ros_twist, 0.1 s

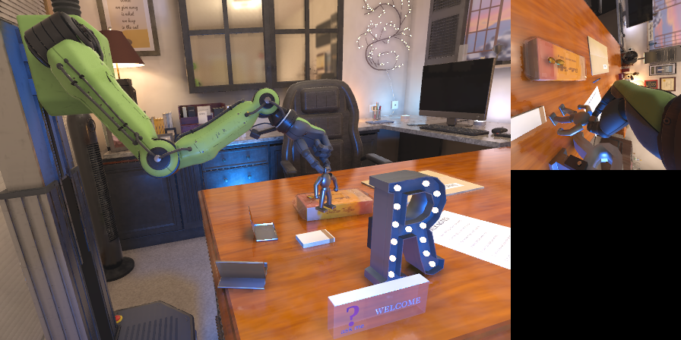R 649 -318 195, 22 -61 -76, 89 44 -9, 4, tips 17 33 124, 15 60 126, 7 45 63, -10 43 56. Camera 315 -947 397, 23 93 -28, 97 -25 -6

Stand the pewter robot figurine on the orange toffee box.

twist: {linear: {x: 0.151, y: 0.188, z: 0.018}, angular: {x: -0.01, y: 0.01, z: 0.47}}
gripper: {position: 0.000}
thumb: {thumb_x: 0.000, thumb_y: 0.000, thumb_z: 0.000}
index: {index_x: 0.000, index_y: 0.000, index_z: 0.000}
middle: {middle_x: 0.000, middle_y: 0.000, middle_z: 0.000}
ring: {ring_x: 0.000, ring_y: 0.000, ring_z: 0.000}
